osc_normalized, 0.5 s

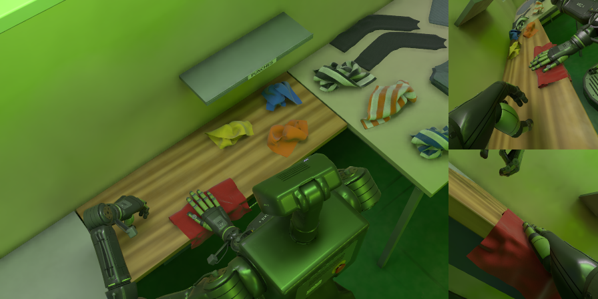R 414 51 751, 55 0 -83, 83 0 55, 30, tips 55 104 75, 27 144 97, 5 153 102, -18 144 98, -40 123 85. L 488 249 893, -1 -1 -100, -34 94 0, 35, tips 15 -22 125, 24 -72 125, 6 -72 125, -10 -41 66, -21 -39 59. Base. Camera -325 439 2433, 46 -31 -83, -62 -79 -5

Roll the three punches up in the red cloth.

[0.130, 0.001, -0.006, 0.000, 0.000, 0.000, 0.39, -0.006, 0.007, -0.001, -0.006, -0.009, 0.021, 0.000, 0.000, 0.000, 0.000, 0.000, 0.000, 0.000, 0.000, 0.000, 0.000, 0.000, 0.000, 0.000, 0.000, 0.000, 0.27, 0.000, 0.000, 0.000, 0.000, 0.000, 0.000, 0.000, 0.000, 0.000, 0.000, 0.000, 0.000, 0.000, 0.000, 0.000, 0.000, 0.000, 0.000]
